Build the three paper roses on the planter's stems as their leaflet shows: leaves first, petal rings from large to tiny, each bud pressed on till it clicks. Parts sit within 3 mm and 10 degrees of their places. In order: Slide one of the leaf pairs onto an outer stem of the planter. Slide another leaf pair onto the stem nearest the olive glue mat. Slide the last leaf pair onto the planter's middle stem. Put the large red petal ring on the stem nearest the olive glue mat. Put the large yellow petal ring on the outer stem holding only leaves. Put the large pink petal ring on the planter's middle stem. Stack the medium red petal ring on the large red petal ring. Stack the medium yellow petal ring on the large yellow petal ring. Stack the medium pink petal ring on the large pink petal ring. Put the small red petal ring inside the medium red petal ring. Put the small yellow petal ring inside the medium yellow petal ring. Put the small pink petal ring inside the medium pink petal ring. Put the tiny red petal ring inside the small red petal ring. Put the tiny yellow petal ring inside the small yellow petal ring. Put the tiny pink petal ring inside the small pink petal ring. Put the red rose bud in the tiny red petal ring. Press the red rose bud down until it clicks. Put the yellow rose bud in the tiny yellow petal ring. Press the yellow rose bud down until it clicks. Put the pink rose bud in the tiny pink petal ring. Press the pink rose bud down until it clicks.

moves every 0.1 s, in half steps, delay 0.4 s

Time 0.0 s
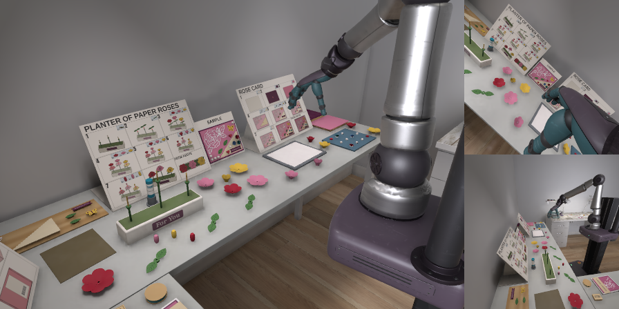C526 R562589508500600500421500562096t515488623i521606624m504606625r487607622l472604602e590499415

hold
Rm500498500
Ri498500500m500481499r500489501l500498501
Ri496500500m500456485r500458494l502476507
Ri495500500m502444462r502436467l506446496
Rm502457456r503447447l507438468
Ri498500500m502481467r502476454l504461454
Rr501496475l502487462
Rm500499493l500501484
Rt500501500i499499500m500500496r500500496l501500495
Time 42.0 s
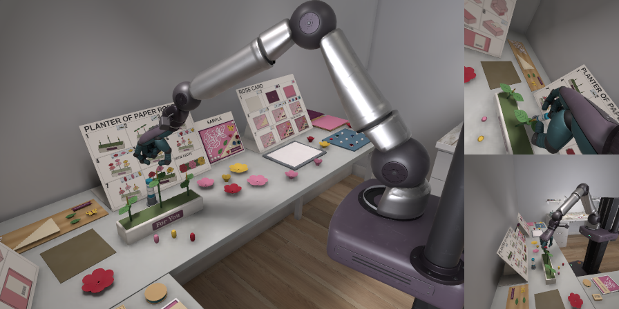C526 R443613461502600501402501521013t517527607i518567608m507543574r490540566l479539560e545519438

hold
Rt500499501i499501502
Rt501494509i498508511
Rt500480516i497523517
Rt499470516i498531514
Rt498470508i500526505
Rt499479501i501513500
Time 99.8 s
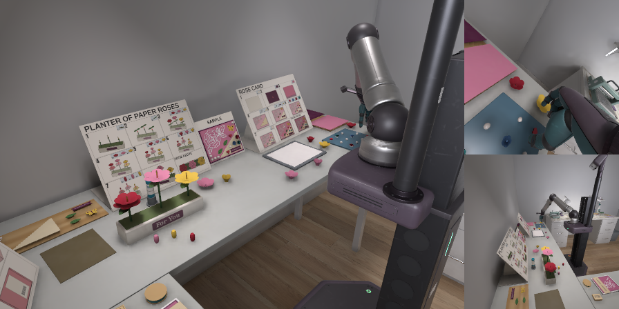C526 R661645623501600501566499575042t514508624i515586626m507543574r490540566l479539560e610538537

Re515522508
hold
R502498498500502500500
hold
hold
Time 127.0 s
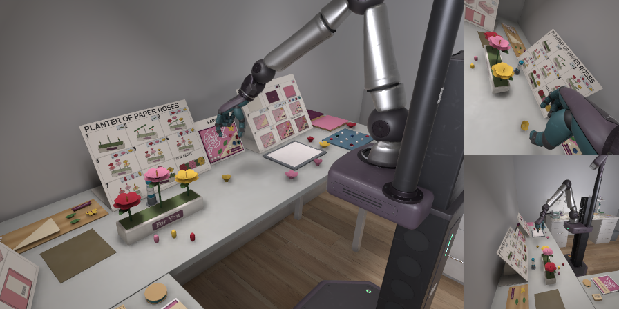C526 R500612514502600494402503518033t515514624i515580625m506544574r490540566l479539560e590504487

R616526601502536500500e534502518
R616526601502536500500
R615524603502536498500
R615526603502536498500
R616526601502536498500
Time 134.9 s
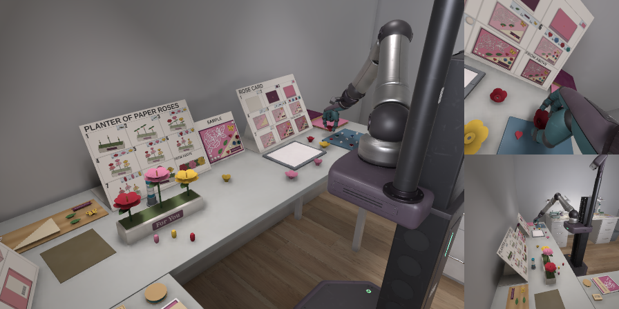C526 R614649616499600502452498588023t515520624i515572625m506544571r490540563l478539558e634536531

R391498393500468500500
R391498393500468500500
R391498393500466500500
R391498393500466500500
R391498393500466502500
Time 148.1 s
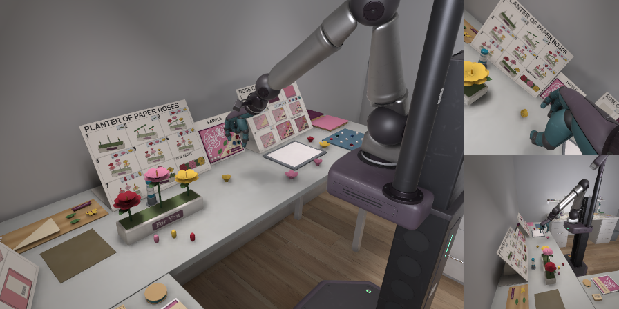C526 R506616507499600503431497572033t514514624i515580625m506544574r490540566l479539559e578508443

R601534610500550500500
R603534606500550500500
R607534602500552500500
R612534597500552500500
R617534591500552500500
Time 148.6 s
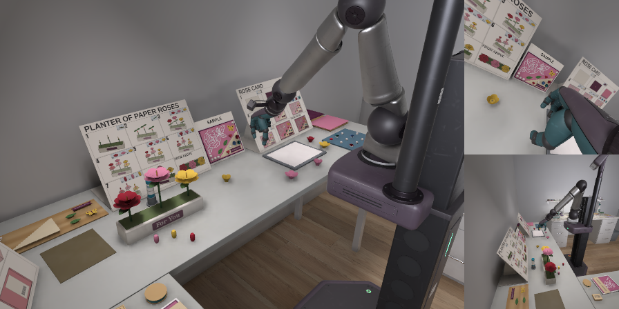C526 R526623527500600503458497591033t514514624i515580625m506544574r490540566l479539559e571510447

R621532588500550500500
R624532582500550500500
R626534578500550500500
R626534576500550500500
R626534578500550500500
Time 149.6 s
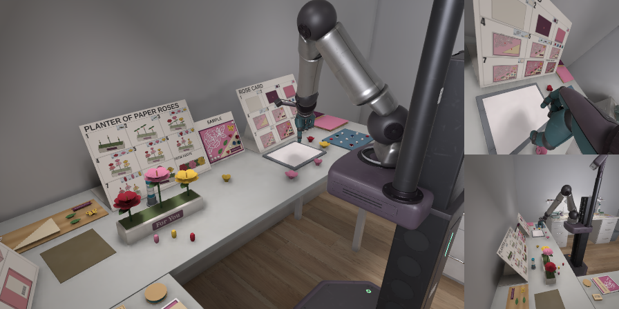C526 R572637563501600502526498597033t514514624i515580625m506544574r490540566l479539559e555520477

R603532584502536500500e501564599
R585526568502530500500
R565518551500522500500
R539510530
hold
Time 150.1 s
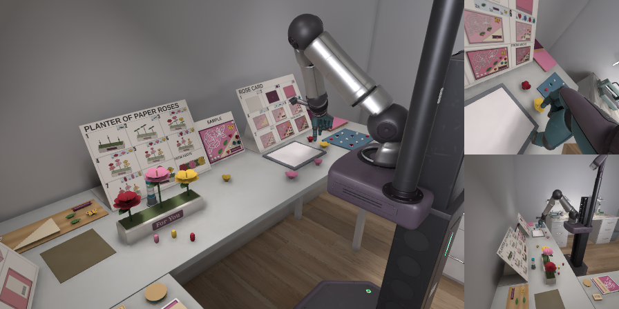C526 R595643580501600501554498584033t514514624i515580625m506544574r490540566l479539559e554529499

hold
hold
R502500500
hold
R502502500
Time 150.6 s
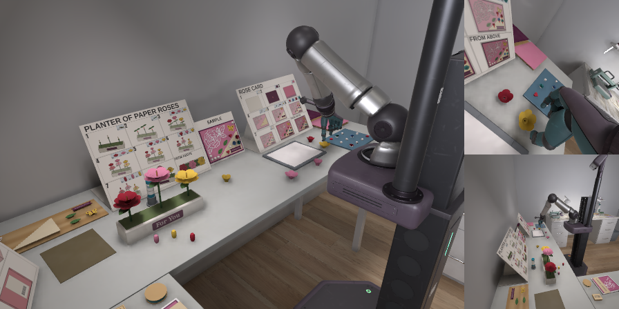C526 R607647590501600501566498575033t514514624i515580625m506544574r490540566l479539559e555537511

R502518498
R502534498
R502544498
R502544498
R500536498
R500530498
hold
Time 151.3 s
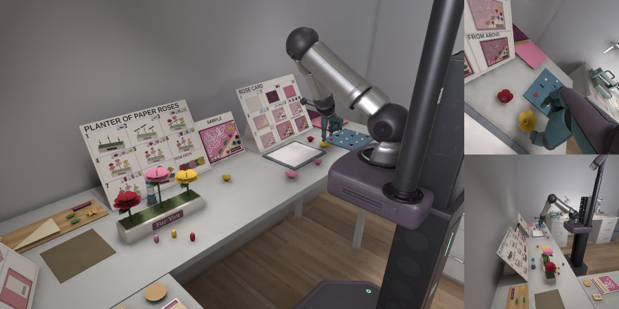C526 R607650590502600501566498575033t514514624i515580625m506544574r490540566l479539559e555539512

R502510500
hold
hold
hold
hold
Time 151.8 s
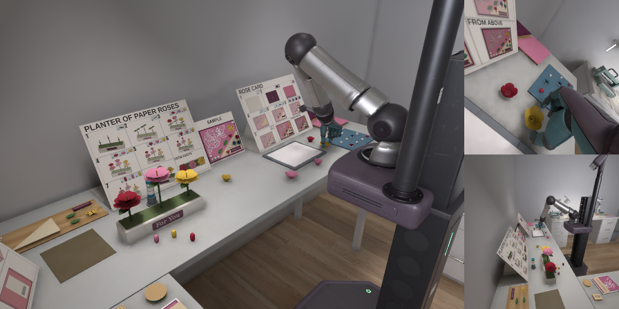C526 R607657590502600501566498575033t514514624i515580625m506544574r490540566l479539559e555543516

hold
hold
R500500498
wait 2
R498500498t500505500i500495500
hold
R498500498t500505500i500495500
R500500498t500504500i500495500
Rt500504500i500495500
Ri500495500
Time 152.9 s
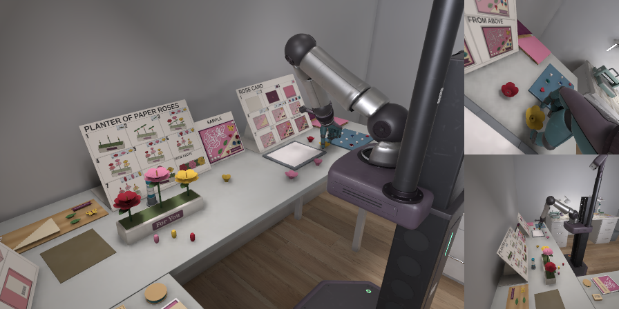C526 R607658590502600501566498575032t514515624i515579625m506544574r490540566l479539559e555543516

Rt501501500i501498500
Rm500500499r500500499l500500499
R502496498m500500498r500500498
R500482498t500503500i500497500l500500498
R496464496m500500498
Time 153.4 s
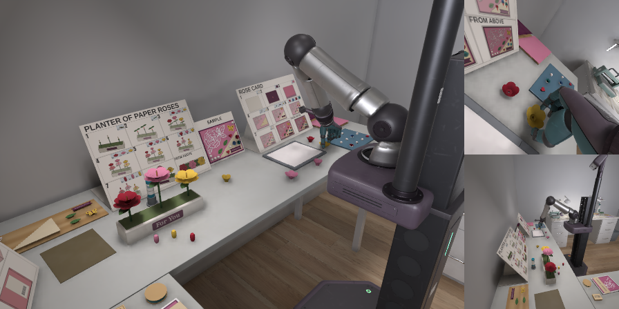C526 R607658590502600501566498575024t514520624i515573626m506544574r490540566l479539559e555544516

R476450479500494500500r500500499
R450448458500486500500
R423460435500476500500
R404478419500470500500
R393490410502466500500
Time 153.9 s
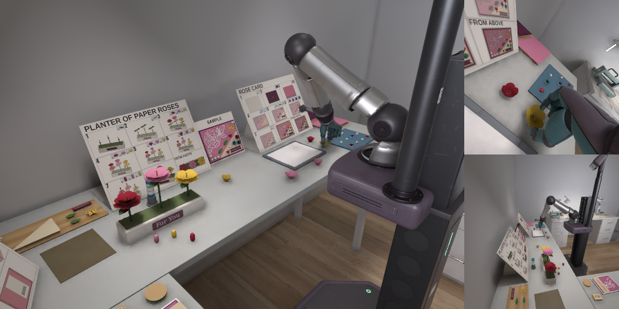C526 R607656590502600501566498575024t515520625i515573626m506544572r490540564l479539558e555542515

R389498407500464500500
R387500407500462500500
R385500407500460500500
R383500411500458500500
R381498414500456500500
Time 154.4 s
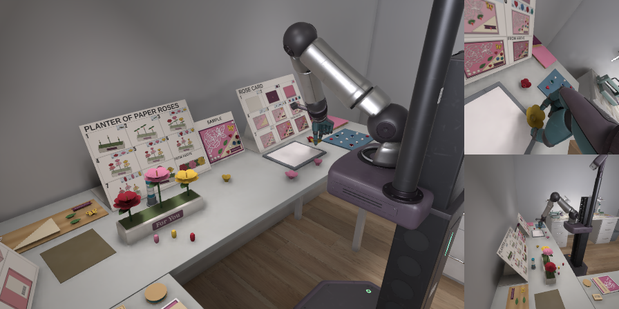C526 R592649579502600502554498584024t515520625i515573626m506544571r490540564l479539557e551533500

R380500418500454500500
R378500420500454502500
R380500418500454502500
R383500413500456502500
R387498407500456500500
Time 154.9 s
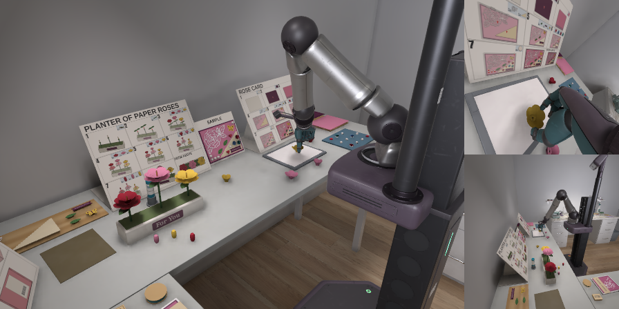C526 R568649561502600503529497596024t515520625i515573626m506544571r490540564l479539557e547529481

R392498402500454500500
R397498396500454502500
R401498395500454502500
R401498395500456502500
R399494396500456502500
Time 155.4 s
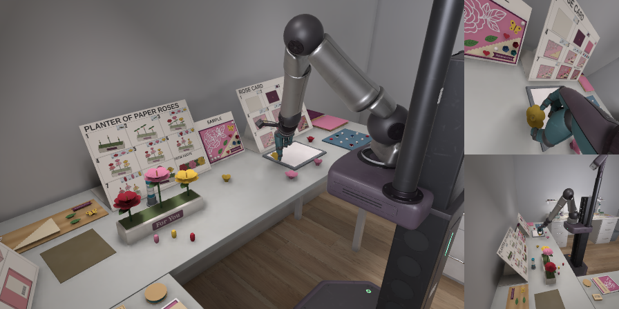C526 R544649545501600503498497600024t515520625i515573626m506544571r490540564l479539557e546527465

R398480402500458502500
R399462408500460500500
R402438417500464500500
R410418424500468500500
R415404428500472502500
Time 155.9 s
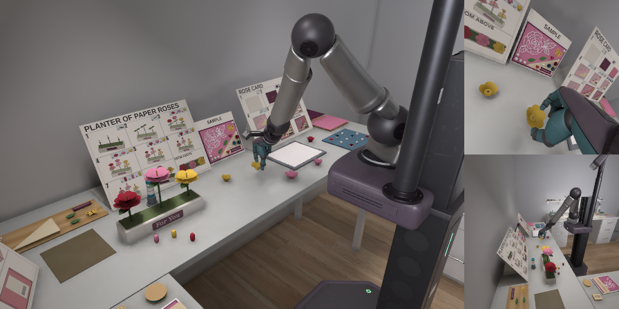C526 R523649525499600503468496595024t515520625i515573626m506544571r490540564l479539557e549526450

R421396433500474502500
R425392435500476502500
R425392435500476502500
R425394435500476500500
R421398433500476500500
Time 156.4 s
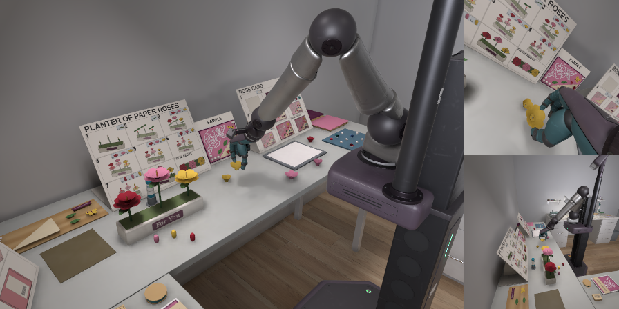C526 R503637509498600503446496584024t515520625i515573626m506544571r490540564l479539557e557522437

R413412428500476500500
R406430421500474500500
R398456416500474502500
R398484416500474502500
R419528433500480502500
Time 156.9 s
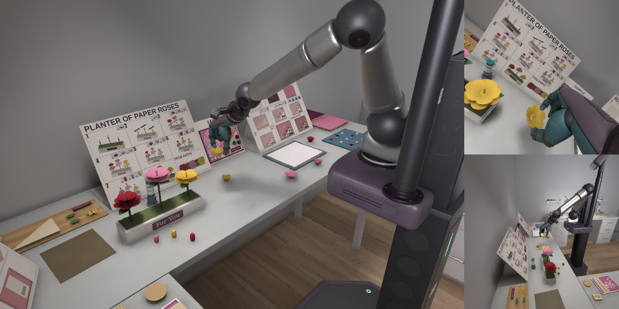C526 R489618498497600503434496575023t515520625i515573626m506544571r490540564l479539557e568517430

R447566454
R474578477500494500500
R491568489
R500540498
hold
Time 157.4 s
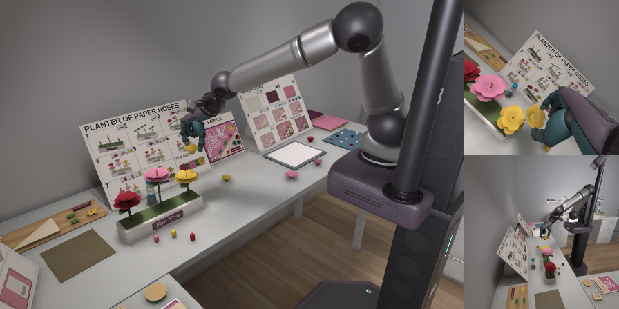C526 R468609481497600503421496562023t515520625i515573626m506544571r490540564l479539557e565520429

R504506500
hold
hold
hold
R502502500502500502500
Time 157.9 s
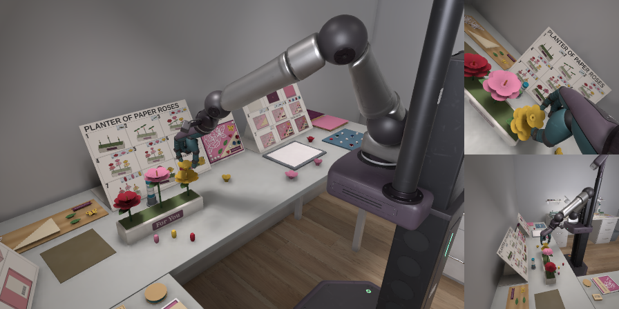C526 R464620478497600503420496559023t515520625i515573626m506544571r490540564l479539557e558525428

R502508498
R502512498
R502514498
R502514500
R502514500
R502518500
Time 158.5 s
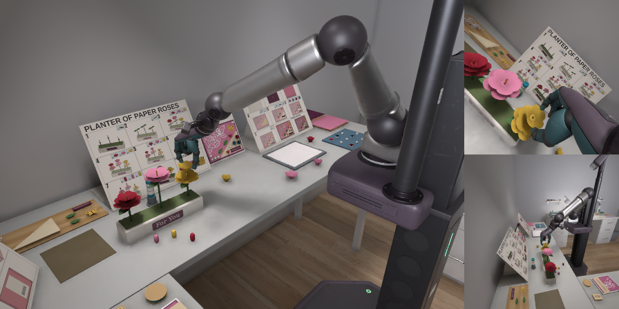C526 R464621478496600503420495559023t515520625i515573626m506544571r490540564l479539557e558526428

R502522500
R502518500
R502512500
hold
hold
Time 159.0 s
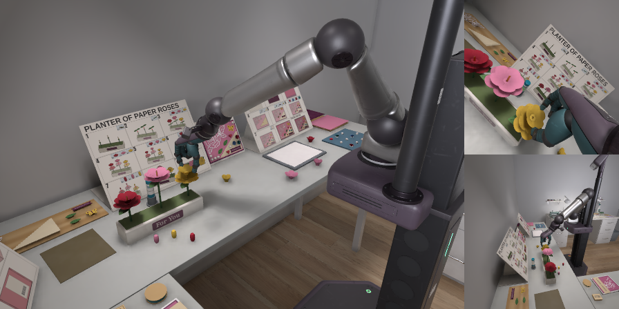C526 R464625478496600503420495559023t515520625i515573626m506544571r490540564l479539557e557527428

hold
R502498500t500501500i500499500
R502496500t500499500i500499500
Rt500498500i500502500
Rt500496500i500505500
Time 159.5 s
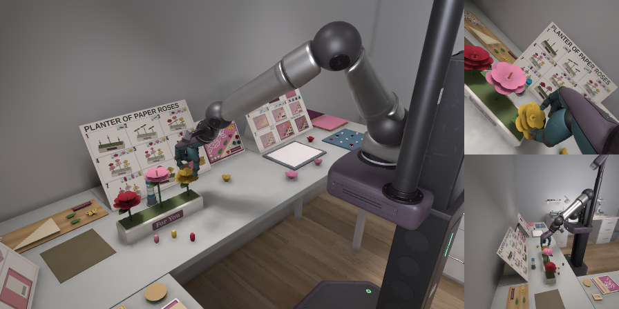C526 R464627478496600503420495559023t515520625i515573626m506544571r490540564l479539557e556528428

Rt500494500i500507500m500500501r500500501l500500501
Rt500496500i500505500m500500502
Rt500499500i500502500r500500502l500500502
Rm500500502
Ri500499500
hold
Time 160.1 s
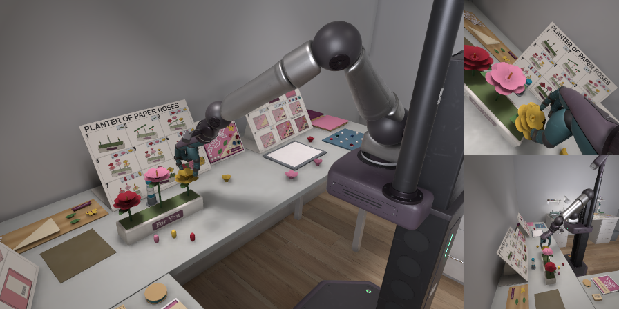C526 R464627478496600503420495559029t515516625i515577626m506544571r490540564l479539557e556528428

hold
hold
hold
R504498500
hold
R504498502
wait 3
R502474500t500498500i500502500
R504446500
R506408501e539470492
R515388506
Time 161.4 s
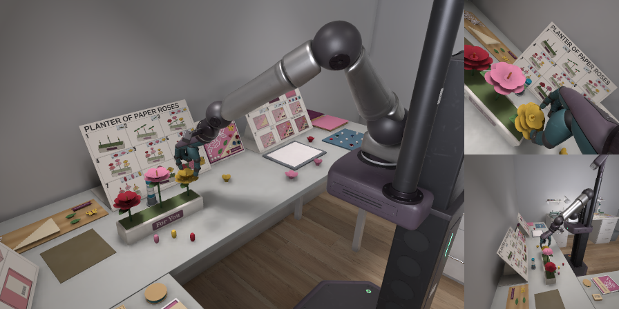C526 R464627478496600503420495559031t515515625i515579626m506544574r490540566l478539559e556528428

R546400521500498500500
R582432541500496500500
R610478558500494500500
R624516566
R628542566498496498500
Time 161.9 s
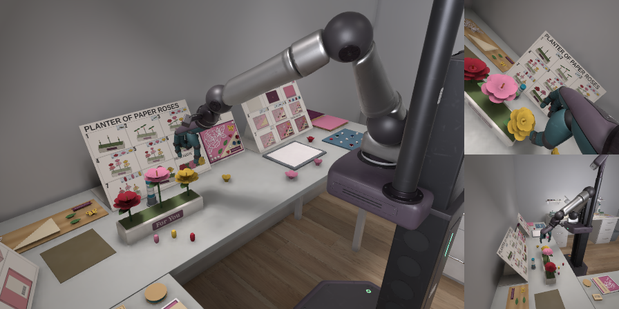C526 R465613479496600504420494559034t515513625i515580626m506544574r490540566l478539559e561524427

R628556564
R628560564
R628562564
R628562566500502498500
R628562566500504498500
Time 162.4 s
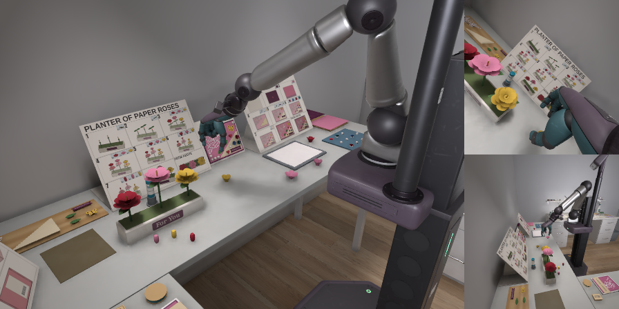C526 R487612490496600503418495557034t515513625i515580626m506544574r490540566l478539559e574511437

R626562566498506498500
R626560564498508498500
R626560566498510500500
R626560564500512500500
R626562564498514500500
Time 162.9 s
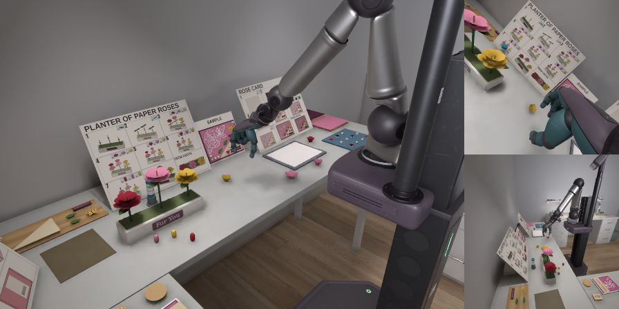C526 R512625502497600503418496558034t515513625i515580626m506544574r490540566l478539559e581504455

R626562564498518500500e477520580
R622560562498520500500
R614556557498520500500
R595546547498516500500
R575536534500512498500
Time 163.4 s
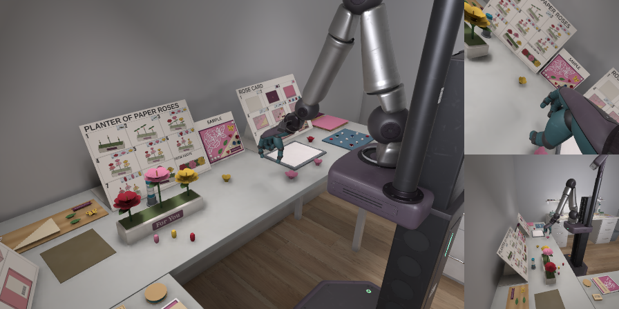C526 R536637515498600502423497564034t515513625i515580626m506544574r490540566l478539559e583504474

R546522521500508498500
R525510509
hold
hold
hold
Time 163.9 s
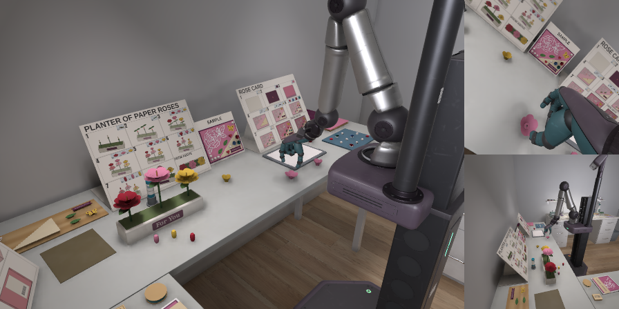C526 R555647525498600501430498572034t515513625i515580626m506544574r490540566l478539559e578509490

hold
R502518500
R502536500
R502546500
R502544500
R502536500
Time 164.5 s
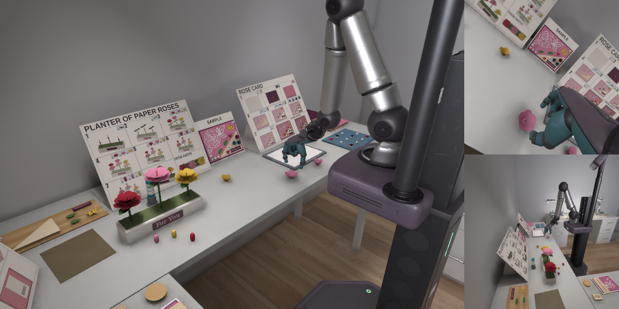C526 R557648525499600502431498573034t515513625i515580626m506544574r490540566l478539559e578510492

R502530500
R502520500
hold
hold
R502500498
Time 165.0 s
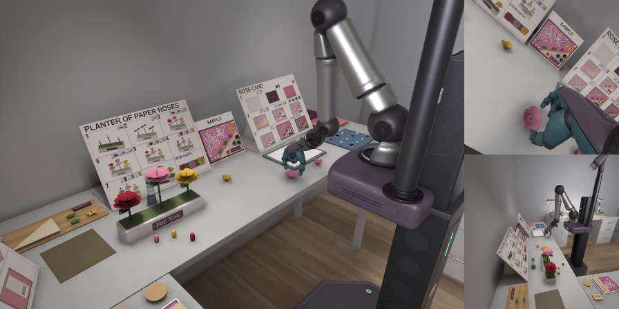C526 R557656526499600501432498573034t515513625i515580626m506544574r490540566l478539559e570517499

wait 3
Rt500506500i500495500
hold
R500500500i500494500
Rt500505499i500493499
Rt500505499i500493499
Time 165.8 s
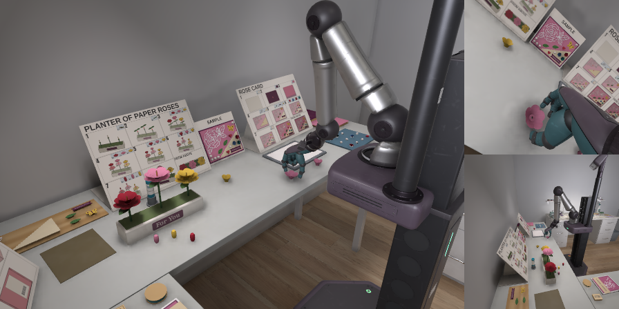C526 R557658526499600502431498573034t515513625i515580626m506544574r490540566l478539559e567520501

Rt500501500i500496500
Rt500501500i500497500m500500499
Rr500500499l501500499
Rm500500498r500500498
Rl500500498
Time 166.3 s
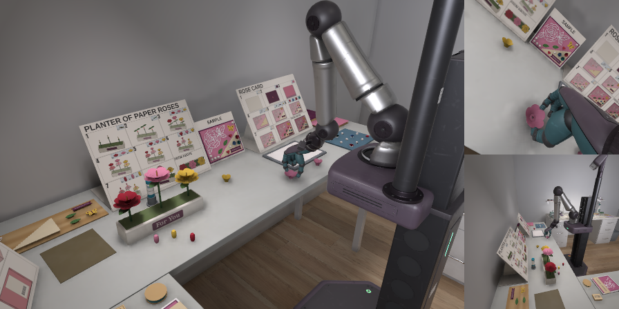C526 R557658526499600502431498573023t515520624i515573626m506544574r490540566l478539559e567520501

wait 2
R502480498
R496462496
R472448481500494502500
R443448466500488502500
R411462448500482502500
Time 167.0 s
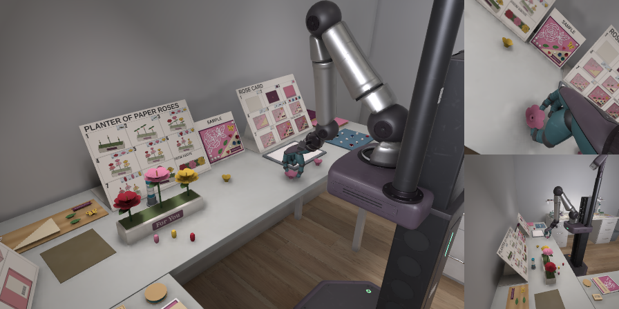C526 R557658526499600502431498573024t515519624i515572626m507544572r490540564l478539557e567520501

R390478436500480500500
R379490428500478500500
R376494424500476502500
R376486424500474502500
R377472426500474502500
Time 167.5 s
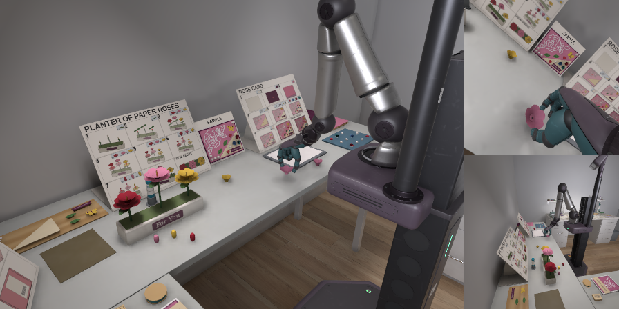C526 R550650522498600502428498569024t515519624i515572626m507544572r490540564l478539557e572512491

R383450429500474502500
R393428434500474502500
R402410441498474502500
R408398444498474502500
R411392448498472502500
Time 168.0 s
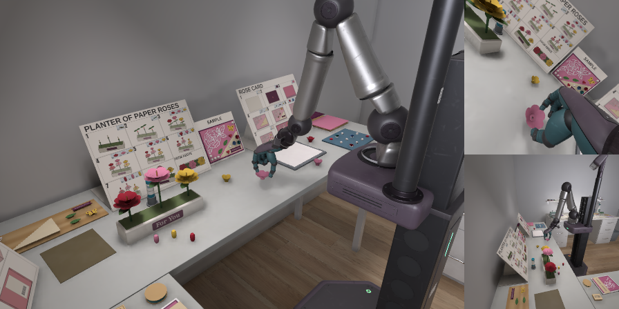C526 R528648509498600501419498558024t515519624i515572626m507544572r490540564l478539557e567512478

R413388448500472502500
R415388448500470502500
R413390448500468502500
R408404444498462502500
R400420441498456502500
